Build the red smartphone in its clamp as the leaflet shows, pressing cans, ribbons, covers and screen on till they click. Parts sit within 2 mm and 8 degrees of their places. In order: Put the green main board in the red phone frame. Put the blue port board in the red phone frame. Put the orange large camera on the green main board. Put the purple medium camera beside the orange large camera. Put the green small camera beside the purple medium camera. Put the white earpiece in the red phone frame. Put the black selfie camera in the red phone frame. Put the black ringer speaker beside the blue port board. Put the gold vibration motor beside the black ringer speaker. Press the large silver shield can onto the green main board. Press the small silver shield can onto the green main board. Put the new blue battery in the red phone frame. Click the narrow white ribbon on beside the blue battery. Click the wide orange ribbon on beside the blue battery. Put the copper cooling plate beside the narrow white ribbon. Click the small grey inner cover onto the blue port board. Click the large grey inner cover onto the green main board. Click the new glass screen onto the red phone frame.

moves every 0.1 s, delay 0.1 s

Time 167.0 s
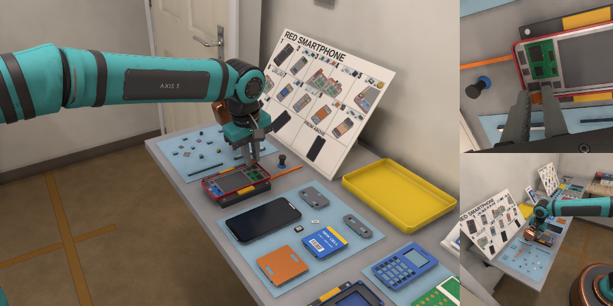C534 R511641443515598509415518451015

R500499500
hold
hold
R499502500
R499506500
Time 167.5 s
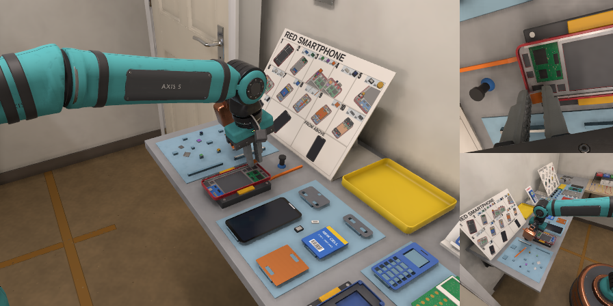C534 R512641443516598509415518451015

R499508500
R499508500
R499505500
R499503499
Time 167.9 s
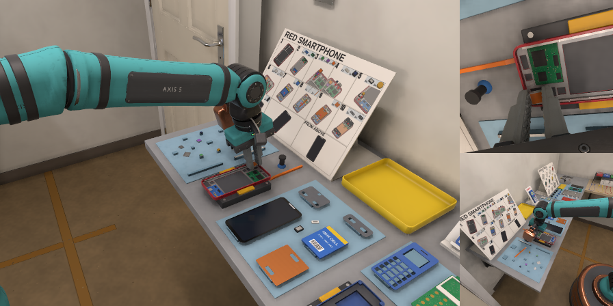C534 R512644443516598509415518451015

hold
hold
hold
R499499500500500500503
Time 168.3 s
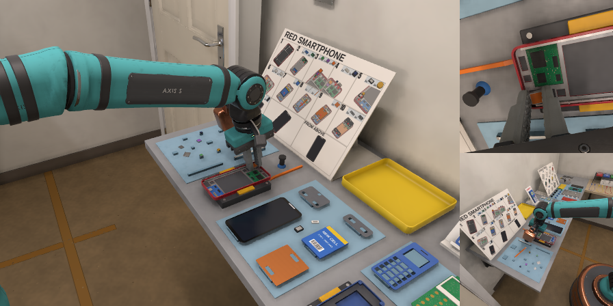C534 R512644443516598509415518451015

hold
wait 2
R499496500
R499492500
R497487502
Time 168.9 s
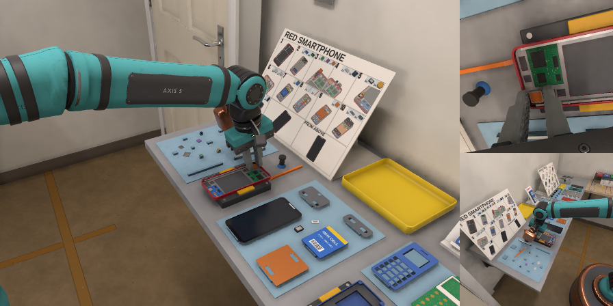C534 R512644443516598509415518451018

R494484505
R486486514499498502500
R477489523498497503505
R465494535497496504500
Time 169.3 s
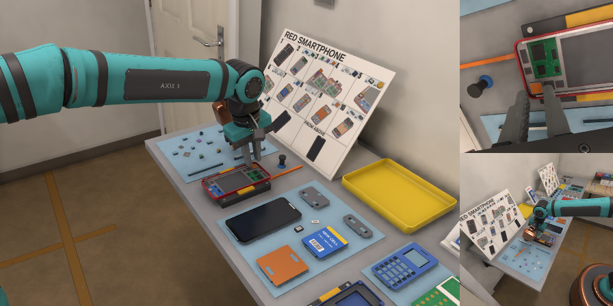C534 R510640446515598509415517450018

R457496544497495505497
R451498550497495505500
R448499553497494506500
R447501554497495506500
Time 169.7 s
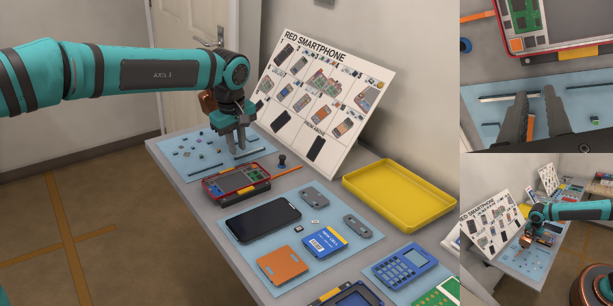C534 R497639458510599506417511445020

R447504554497495506500
R450507551497495506500
R455510546497495506500
R464510535497495505500
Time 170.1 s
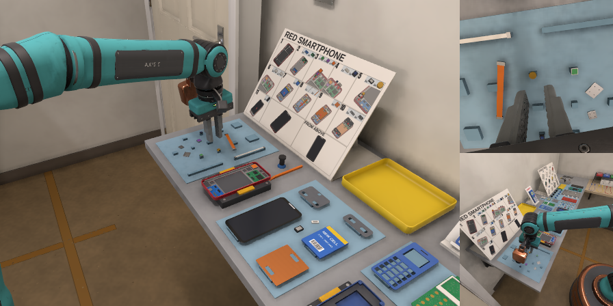C534 R483640473505600503419506441020

R475509525
R485506514
hold
hold
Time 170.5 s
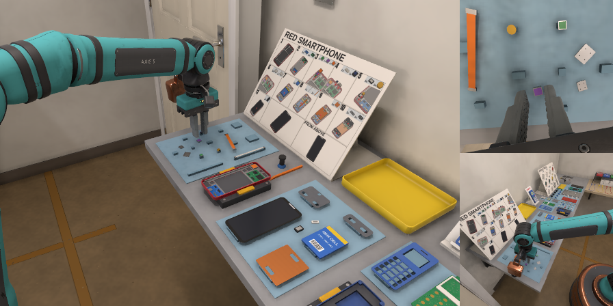C534 R473644482501600500422500438020

hold
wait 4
R501498499
hold
hold
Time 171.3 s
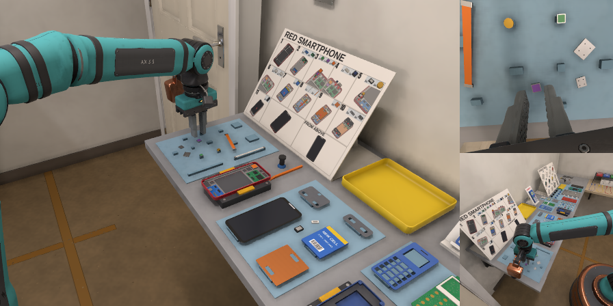C534 R473644483500600500422500438020

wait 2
R499505498
R499510498
R499515498
R500514499
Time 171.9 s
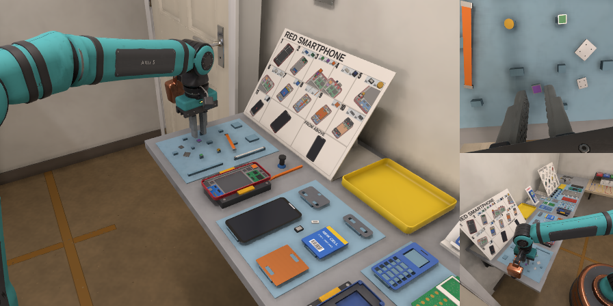C534 R473646483500600500422500438020

R500511499
R500508499
hold
hold
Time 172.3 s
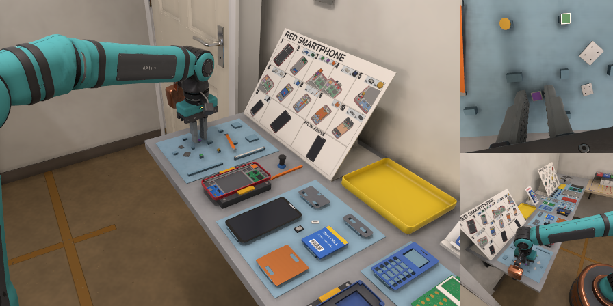C534 R473650483500600500422500438020

hold
hold
R500498499500500500490
hold
hold
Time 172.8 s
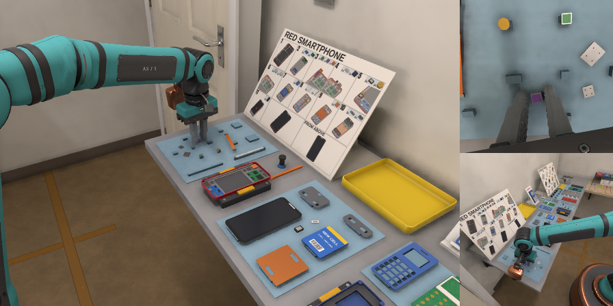C534 R473650482500600500422500438011

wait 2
R499494499
R500488499
R503480495
R508474489501501500500
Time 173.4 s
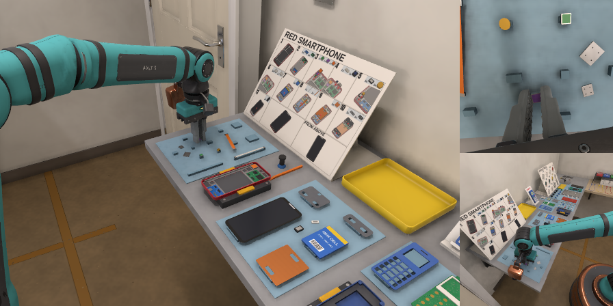C534 R473649483500600500422500438012

R517473478501502499500
R525475468502503498500
R534483458502504497500
R539490451502505496500
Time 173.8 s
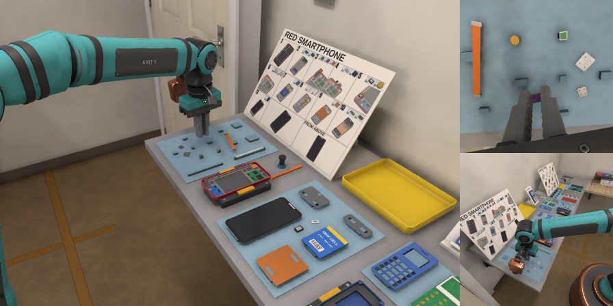C534 R478641476501600501421502439012

R542496447502505496500
R543498446502506496500
R544500445502505496500
R544501446502505496500
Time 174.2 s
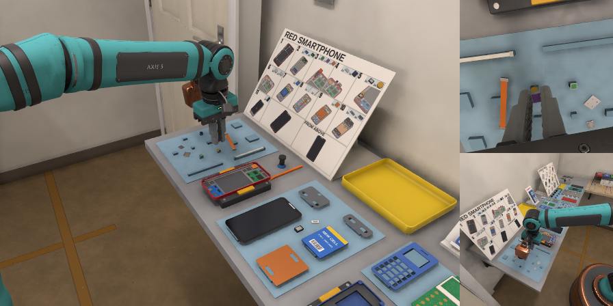C534 R491639461505600504418506444012

R541502448502505496500
R537504453502505496500
R529504463501504497500
R521504474501503497500
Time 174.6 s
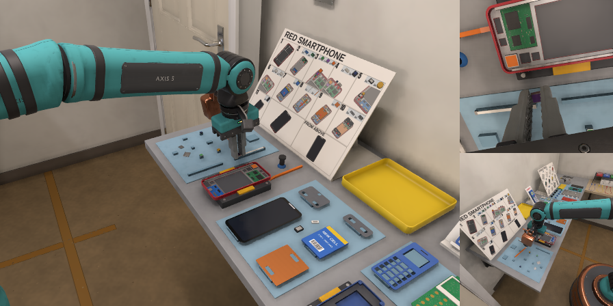C534 R504641446509599506415510448012

R511502485
R505501492500501499500
hold
hold
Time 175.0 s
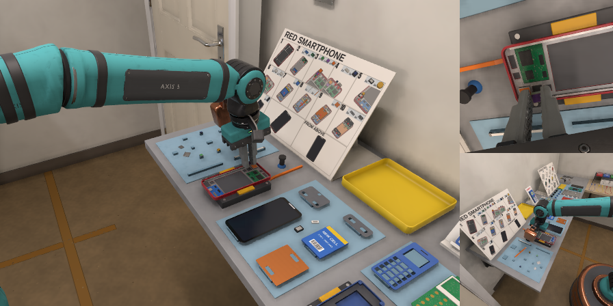C534 R508641441510599506414512450012

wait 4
R498499500
hold
hold
R499502500
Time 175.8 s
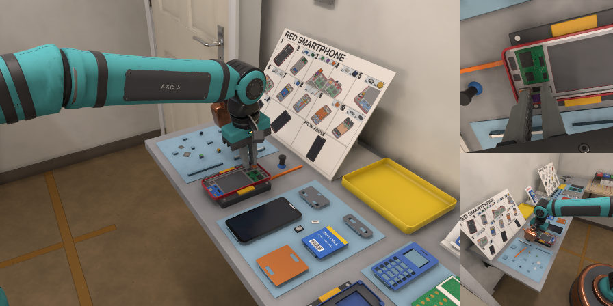C534 R508642441510599506414512450012

R499505500
R499507500
R499507500
R499505500
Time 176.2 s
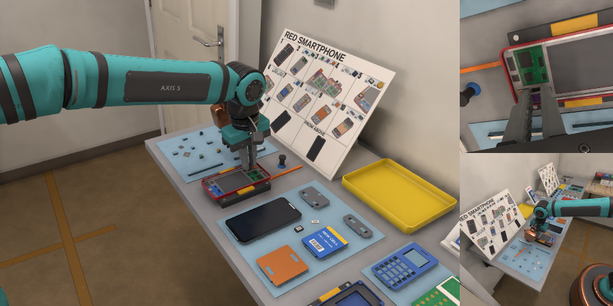C534 R508643441510599506414512450012

R499503500
hold
hold
hold
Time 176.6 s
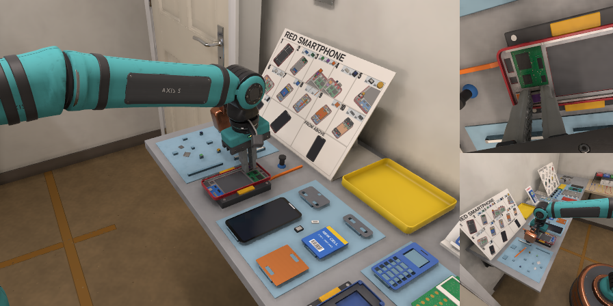C534 R508645442510599506414512450012

R500498499
hold
hold
R500499499
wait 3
R499499499500500500503
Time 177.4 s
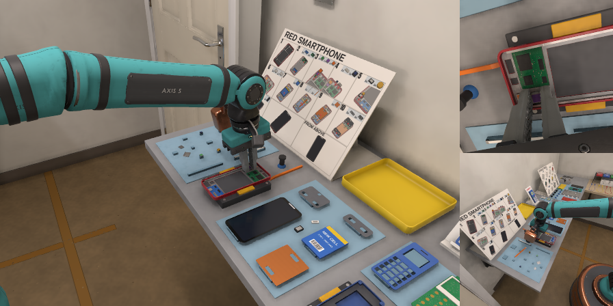C534 R508645441510599506414512450012

hold
hold
R499499500
hold
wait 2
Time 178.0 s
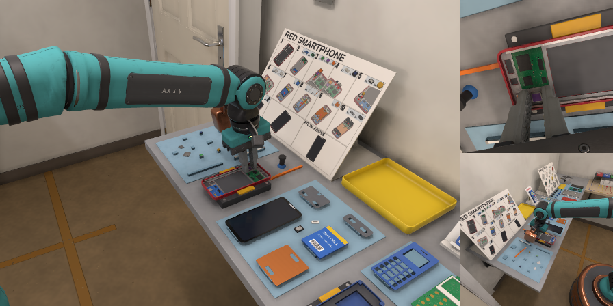C534 R508645441510599506414512450015

hold
R499495499
R499491500
R497486501
R493484504
R484486509499500501500
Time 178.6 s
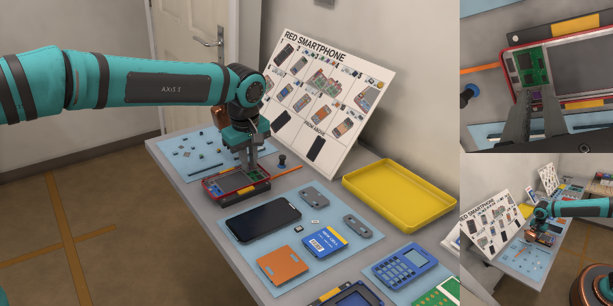C534 R508642442510599506414512450015

R474489515498500503505
R462493522498500504500
R454496528498500504497
R448500532498500505500
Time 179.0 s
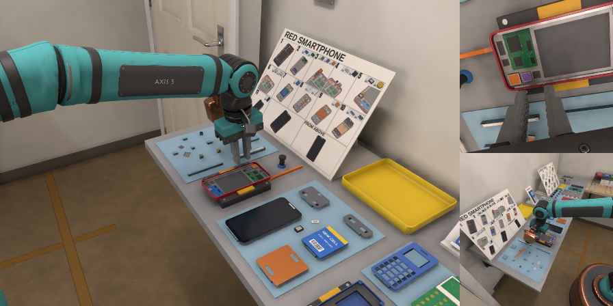C534 R501640446508600504414509450020

R446503533497500505500
R448506532497499505500
R453508529498499505500
R463508522
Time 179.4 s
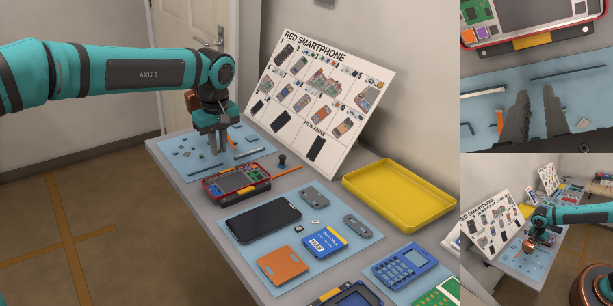C534 R487640455504600502414504450017

R474507515499500503500
R484504508
R492502504
hold
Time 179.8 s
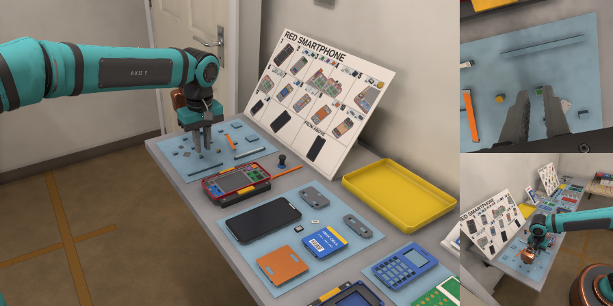C534 R477643461501600500414500449017

hold
hold
R500503499
R500508499
R500511499
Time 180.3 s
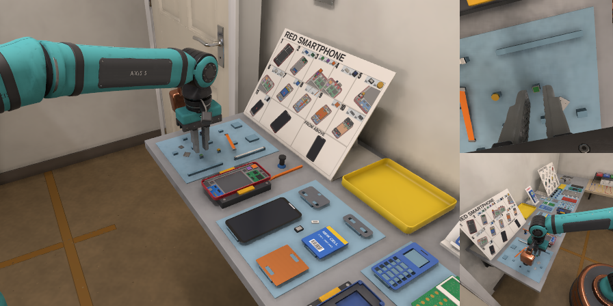C534 R476644461500600500414500449017

R500512499
R500509500
R500506500
hold
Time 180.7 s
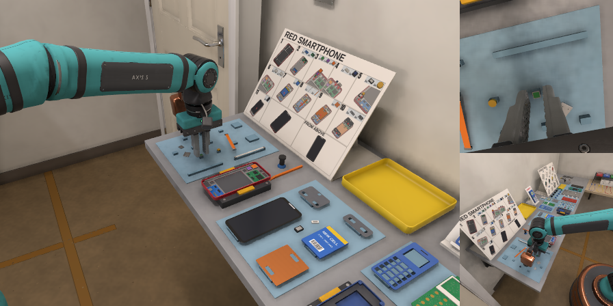C534 R476647461500600500414500449017

hold
R499499499
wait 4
R500499498
hold
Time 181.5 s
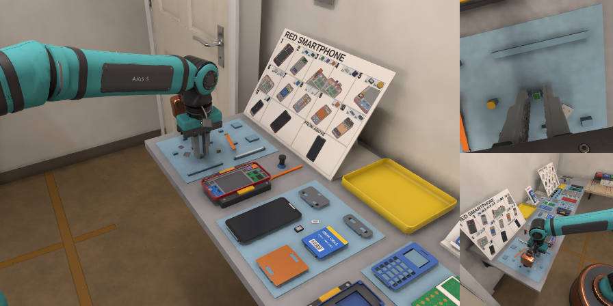C534 R476648461500600500414500449017

hold
R500499499500500500491
hold
hold
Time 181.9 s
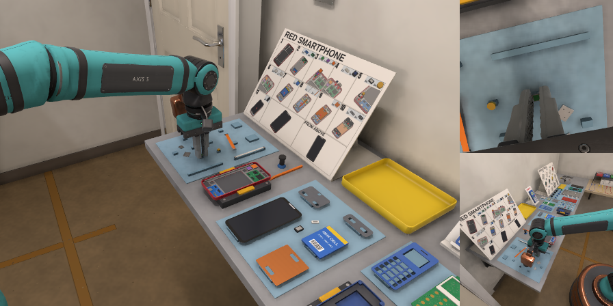C534 R476648461500600500414500449008

hold
R499496499
R499491499
R502484497
R507478494501500499500
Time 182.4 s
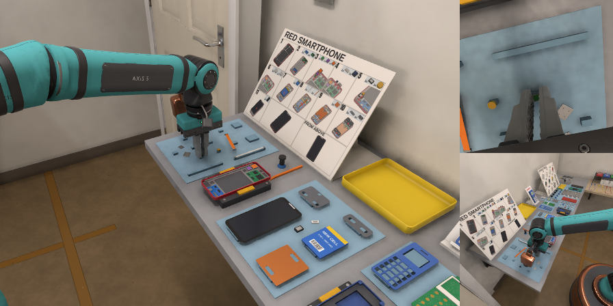C534 R476646461500600500414500449009

R517476487502500498500
R528479478502500497500
R540485468503501496500
R550493461503501495500
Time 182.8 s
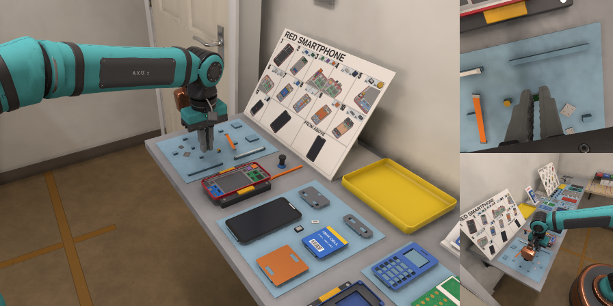C534 R483640456502600502414503449009

R555499458503501494500
R554503459503500494500
R546504464502500494500
R535504472
